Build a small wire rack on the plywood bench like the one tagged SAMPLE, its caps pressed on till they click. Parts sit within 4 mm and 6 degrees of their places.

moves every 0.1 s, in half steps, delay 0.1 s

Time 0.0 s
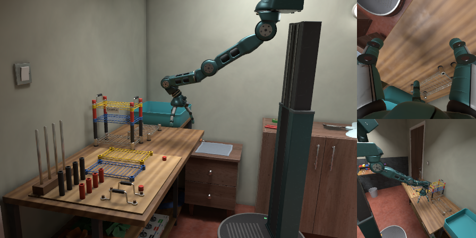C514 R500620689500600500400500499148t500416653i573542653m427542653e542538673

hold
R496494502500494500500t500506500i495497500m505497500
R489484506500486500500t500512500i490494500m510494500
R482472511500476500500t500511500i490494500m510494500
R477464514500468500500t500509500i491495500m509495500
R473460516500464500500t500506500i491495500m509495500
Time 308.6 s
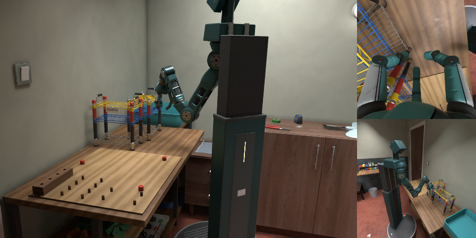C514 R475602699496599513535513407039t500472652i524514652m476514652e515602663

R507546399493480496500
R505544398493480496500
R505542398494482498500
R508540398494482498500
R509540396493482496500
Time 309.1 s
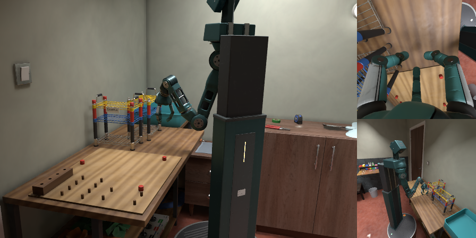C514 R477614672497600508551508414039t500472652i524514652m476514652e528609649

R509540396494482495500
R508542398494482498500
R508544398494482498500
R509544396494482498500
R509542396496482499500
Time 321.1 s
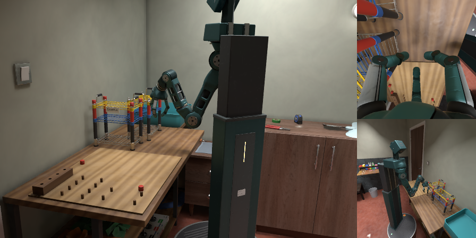C514 R468606670492599506570510429039t500472652i524514652m476514652e520606650

R488520387497466492500
R489520386497466492500
R490520387497466495500
R492520389496468496500
R492524389497468497500
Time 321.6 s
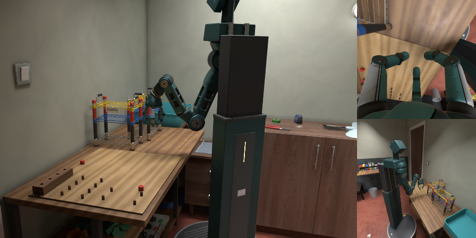C514 R465611640498600503589504454039t500472652i524514652m476514652e522607639

R492526389497468497500
R493526390497470497500
R493526390497470497500
R493526387497470500500
R495528388497470500500
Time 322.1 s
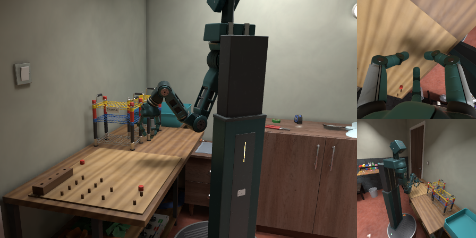C514 R464618611500600502598500481039t500472652i524514652m476514652e523606630

R496528390497470500500
R495528388497470500500
R495528388497470500500
R493528390497470500500
R493526390497470500500
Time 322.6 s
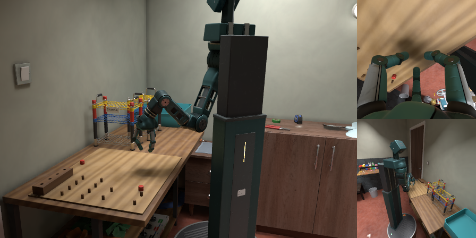C514 R463625581500600501600500508039t500472652i524514652m476514652e522603620

R493526390499470501500
R495528388499470501500
R495528388499470501500
R494526393497472500500
R494524398497472500500
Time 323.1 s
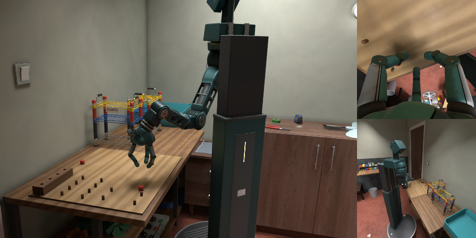C514 R462634549501600501593499537039t500472652i524514652m476514652e517593603

R494520420499478501500
R495512442499484501500
R494506471
hold
R499500501497500500500
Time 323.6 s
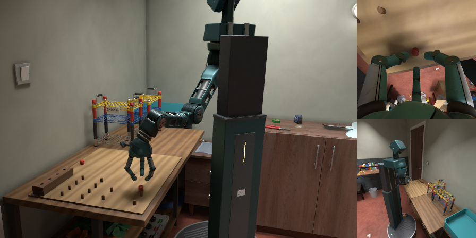C514 R462638533501600501586499551039t500472652i524514652m476514652e515585595

R499498501
hold
hold
hold
R500518500t500504500i497498500m504498500
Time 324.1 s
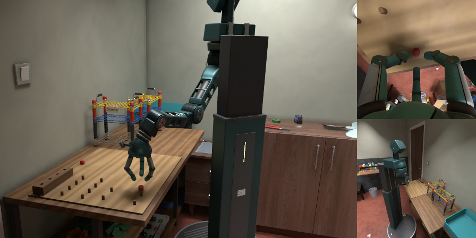C514 R461637533501600500586500551039t500472652i524514652m476514652e515586596

R501538499500500503500
R503548500m504498500
R503542500t500504500i497498500m504498500
R500528500m504498500
R500514500t500504501i497498501m504498500
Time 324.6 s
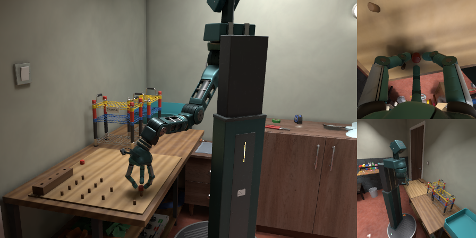C514 R462647533499600500586500551029t500478652i520512652m481511652e515586596

Rt500504501i497498501m504498500
Rt500504500i496498500m504498500
Rt500506500i495497500m504498500
Rt500501500i495497500m501500500
Rt500501499i499499499m502499499
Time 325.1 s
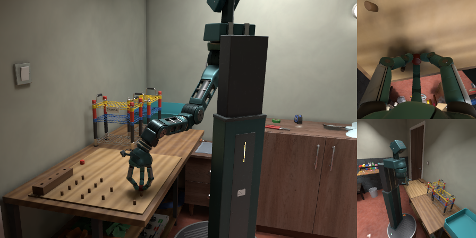C514 R462647533499600500586501551019t500483653i516509653m485509653e515586596

Rt500516491i481489488m520488488
R500498500t500527484i469482476m533481475
R500478500t500528482i467481473m534480472
R499452501i468482475m533481473
R495430512500504500500
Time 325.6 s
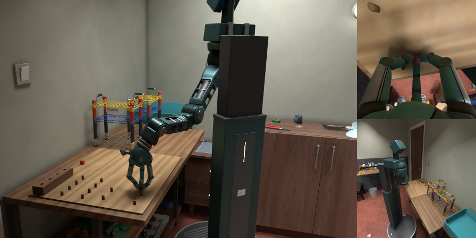C514 R462645533499600500586501551015t500484652i514508651m487508652e515586596

R486418525501510499500t500527483
R473418546501520499500t500529482i467481473m534480471
R463422563500528500500t500532478i463479467m538478465
R456434576500534500500t500535475i461477462m540476460
R452442581501536499500t500536473i459476459m542476457
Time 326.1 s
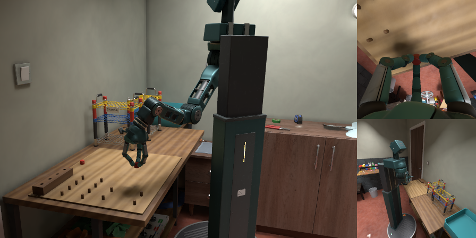C514 R455624544499600500593501536015t500484652i514508651m487508652e513587599

R450448584501536499500
R450450584500536500500
R448452585500538500500
R448452585501538499500
R448452585501538499500
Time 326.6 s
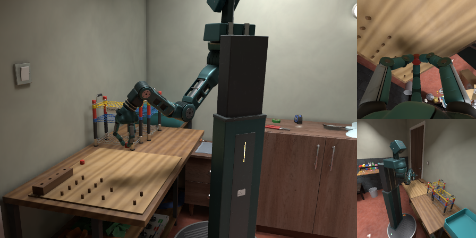C514 R442611566500600499600500503014t500485651i514508651m487508652e505585604

R450454587503538500500
R450454587501538501500
R450454587500536500500
R448452585500536500500
R448454585501538499500
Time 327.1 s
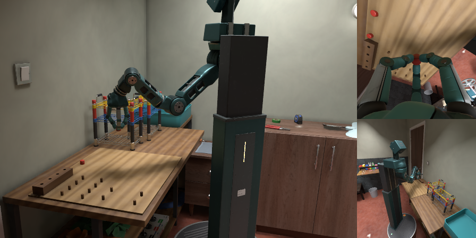C514 R429599588500600499595500470014t500485651i514508651m487508652e494579610

R450454587503538500500
R450454587501538501500
R450454587500538500500
R450454587500536500500
R450452587500536500500
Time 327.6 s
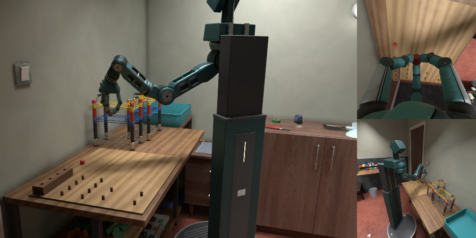C514 R415587611500600500579499439014t500485651i514508651m487508652e481568618

R450454584501538501500
R451454582501536501500
R455458578500534500500
R464466562500526500500
R474476544501520501500
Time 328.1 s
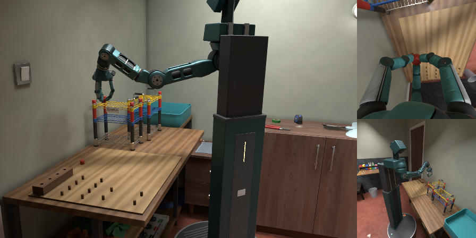C514 R402575632501600499556499417014t500485651i514508651m487508652e470550628

R489488522
hold
hold
R500498500 B501500499
B503500493
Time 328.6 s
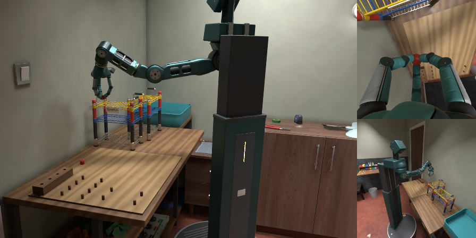C514 R400573636500600500551500414014t500485651i514508651m487508652e468543631

B507500480
Rt500536474i460476460m541475457 B513500464
Rm541475457 B518499447
R499502510m541475457 B522498433
Rm541475457 B525498422
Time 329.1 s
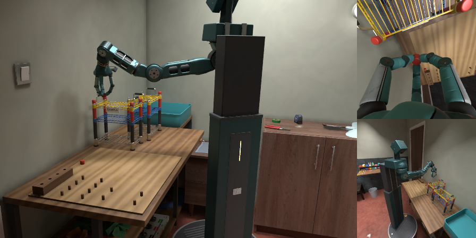C514 R399573661500600501541500409014t500485651i514508651m487508652e466543648

Rm541475457 B527497417
Rm541475457 B528497412
R501498501500502500500m541475457 B529497411
Rm541475457 B528497415
Ri460476460m541475457 B526497421
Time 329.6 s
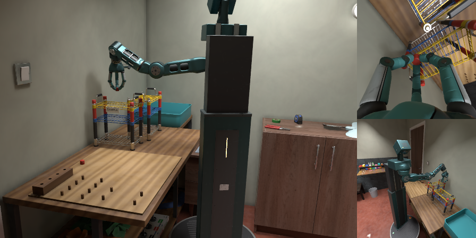C514 R408573711500600500517500401014t500485651i514508651m487508652e469543679

Ri460476460m541475457 B523497431
R501498496i460476460m541475457 B519497444
R501498493i460476460m541475457 B515498459
Ri460476460m541474457 B509498475
R498500493i460476460m541474457
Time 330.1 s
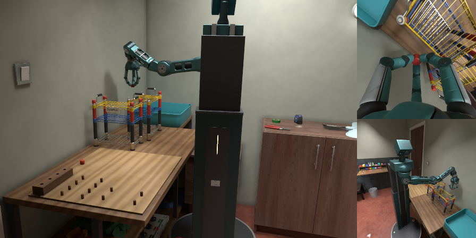C514 R424573750500600500496500400014t500485651i514508651m487508652e478543708

R495500493i460476460m541474457
Ri460476460m541474457
Ri460476460m541474457
R503500503500498500500i460476460m541474457
R502500504i460476460m541474457
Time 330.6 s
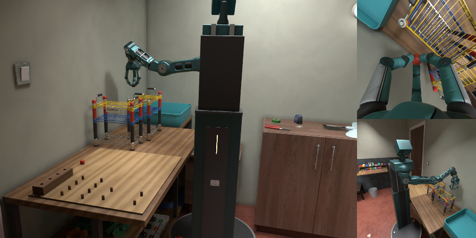C514 R424573750500600500496500400014t500485651i514508651m487508652e479543709

Ri460476460m541474457
Ri460476460m541474457
Ri460476460m541474457
Ri460476460m541474457
Ri460476460m541474457 B500500500
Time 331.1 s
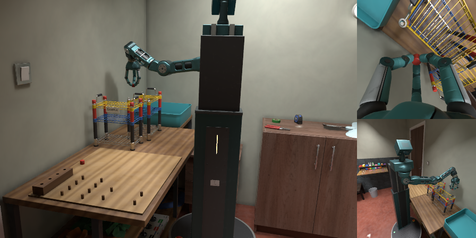C514 R424573750500600500496500400014t500485651i514508651m487508652e479543709

R508504512500504500500i460476460m541474457
R517512529500512500500i460476460m541474457
R528522546500520500500i460476460m541474457
R535528560500526500500i460476460m541474457
R535528557500524500500i460476460m541474457
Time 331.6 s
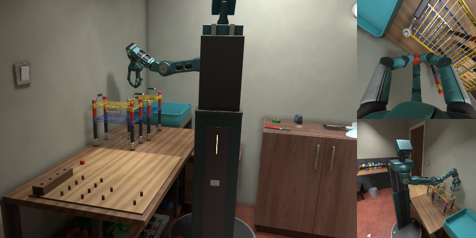C514 R428576757500600500486500401014t500485651i514508651m487508652e480544712

R527522545500518500500i460476460m541474457
R516514525500512500500i460476460m541474457
R508506509i460476460m541474457
Ri460476460m541474457
Ri460476460m541474457
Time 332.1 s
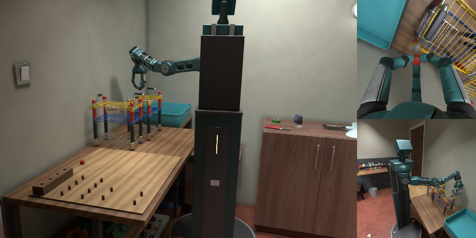C514 R433581765500600500474500403014t500485651i514508651m487508652e483544718

Ri460476460m540474457
Ri460476460m540474457
Ri460476460m540474457
Ri460476460m540474457
Ri460476460m540474457
Ri460476460m540474457
Ri460476460m540474457
R504502504i460476460m540474457
R512504505i460476460m540474457
R516506506i460476460m540474457
R513506506i460476460m540474457
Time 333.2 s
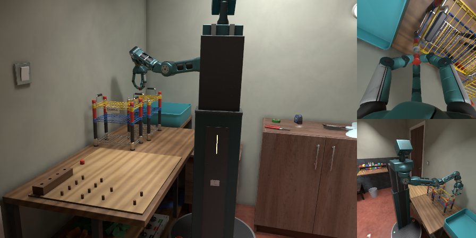C514 R434581766500600500474500403014t500485651i514508651m487508651e484545718

R509506505i460476460m540474457
R504510501i460476460m540473457
R500514500i460476460m540473457
R500516500i460476460m540473457
R500512500i460476460m540473457
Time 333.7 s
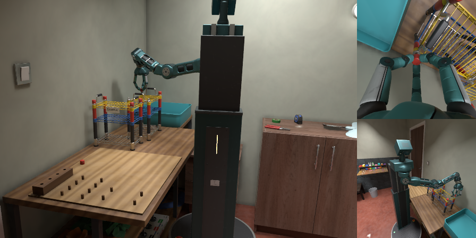C514 R436583767500600500474500403014t500485651i514508651m487508651e485549719

Ri460476460m540473457
Ri460476461m540473457
Ri460476461m540473457
Ri460476460m540473456
R500506500i460476460m540473456
R501516501t499536474i460476461m540473457
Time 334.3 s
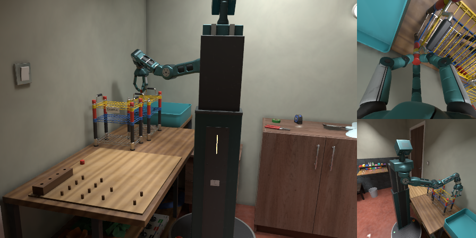C514 R436585767500600500474500403014t500485651i514508651m487508651e485549718

R503522500t499536474i460476461m540473457
R500526500t499536474i460476460m540473457
R500534500t499536474i460476461m540473457
R500538500t499536474i460476461m540473457
R499540501t500536473i459477459m541476458
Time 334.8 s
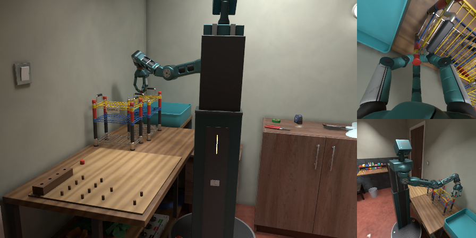C514 R436587767499600501474501403014t500485651i514508651m487507651e486551718

R499540501497500497500
hold
hold
R500516500t500527483i468482475m532481474
R500498500t500508496i489494495m511494495
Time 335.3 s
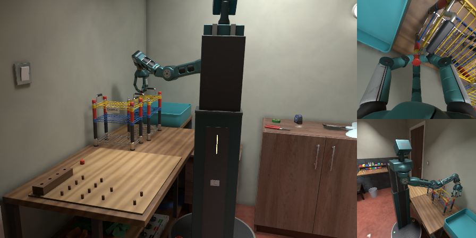C514 R436587767498600502474501403014t500485651i513508650m487507651e486552718

R497496503t500499500i500500501m500500501
R499496501t500499500i501500500m499500500
Rt500499499i501500499m499500499
R504494498t500499500i501500499m499501499
R501478501t500494500i505503500m494503500
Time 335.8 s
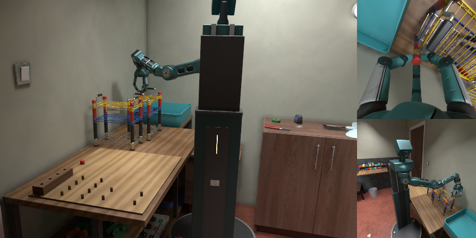C514 R436586767500600500474500403020t500481651i516509652m485509652e485550718

R500460503t500490500i509505500m490505500
R506442505t500492501i507504501m492505501
R516432512
R534434528500504500500m499501501
R549446544
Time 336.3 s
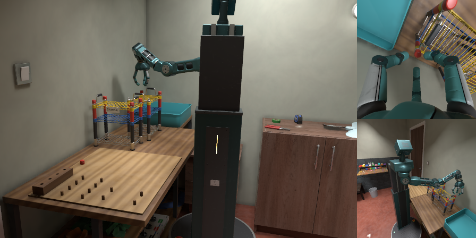C514 R438573769500600500474500403039t500472652i524514652m476514652e485545720

R563464556499506499500
R566476558500506500500
R554486548500506500500
R537494533
R519496517
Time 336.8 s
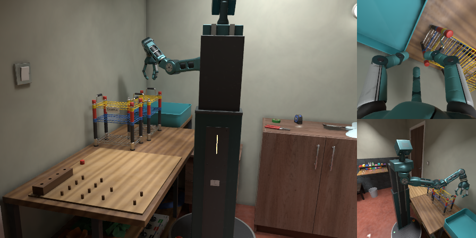C514 R453565782500600500469500405039t500472653i524514652m476514653e491543729

hold
hold
hold
B498500501
B491500505
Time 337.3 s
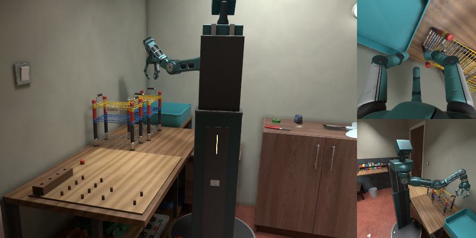C514 R454565783500600500469500405039t500472653i524514652m476514653e492543731

B481500512
B470500518
B461499523
R498496490 B452499528
B445499532
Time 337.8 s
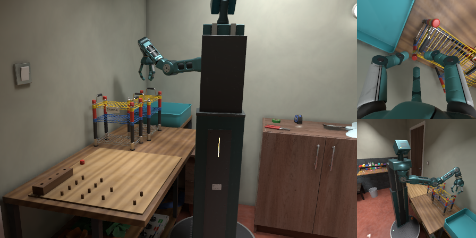C514 R445565763500600500475500403039t500472653i524514652m476514653e487543716

B439498535
B434498540
R500498494 B431497541
B429497542
B429497542
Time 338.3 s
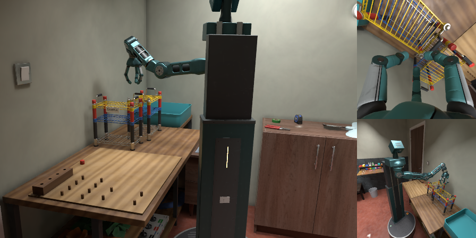C514 R429565713500600500489500401039t500472653i524514652m476514653e478543674

B430497540
B434498539
B438498537
B444498534
B451498530
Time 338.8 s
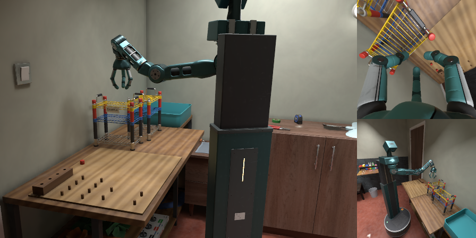C514 R421565659500600500503500400039t500472653i524514652m476514653e474543627

B460499523
R502502507 B469499517
R502502510 B479499512
B489500507
B497500504
